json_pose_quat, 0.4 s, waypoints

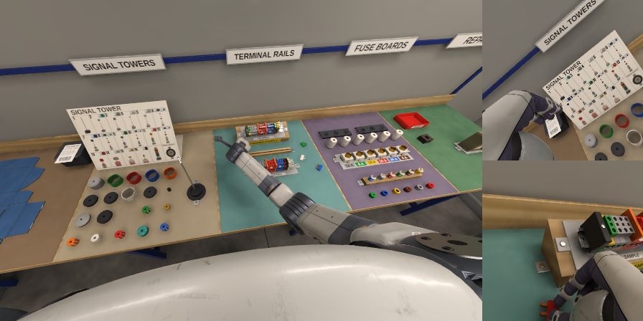R 677 -65 24, 32 22 -92, 77 -63 12, 0, tips 15 37 125, 16 56 126, 6 43 75, -9 40 66, -21 39 60. L 377 506 522, 0 0 -100, -100 0 0, 96, tips 15 12 123, 21 -106 124, 4 -106 125, -13 -107 122, -28 -104 102. Base. Head -9 54. Camera 120 -11 703, 58 -9 -81, -15 -99 0
{"right": {"position": [0.677, -0.065, 0.024], "rotation": [0.027, -0.881, -0.430, -0.197], "gripper": 0.000, "thumb": [0.015, 0.037, 0.125], "index": [0.016, 0.056, 0.126], "middle": [0.006, 0.043, 0.075], "ring": [-0.009, 0.040, 0.066], "little": [-0.021, 0.039, 0.060]}, "left": {"position": [0.377, 0.506, 0.522], "rotation": [0.000, -0.707, 0.707, 0.000], "gripper": 0.096, "thumb": [0.015, 0.012, 0.123], "index": [0.021, -0.106, 0.124], "middle": [0.004, -0.106, 0.125], "ring": [-0.013, -0.107, 0.122], "little": [-0.028, -0.104, 0.102]}, "base": [0.000, 0.000, 0.000], "head": [-0.149, 0.950]}

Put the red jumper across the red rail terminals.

{"right": {"position": [0.674, -0.035, 0.020], "rotation": [0.030, -0.880, -0.434, -0.191], "gripper": 0.004, "thumb": [0.015, 0.031, 0.126], "index": [0.016, 0.057, 0.126], "middle": [0.006, 0.043, 0.074], "ring": [-0.009, 0.041, 0.066], "little": [-0.021, 0.039, 0.059]}, "left": {"position": [0.378, 0.506, 0.522]}, "head": [-0.146, 0.950]}
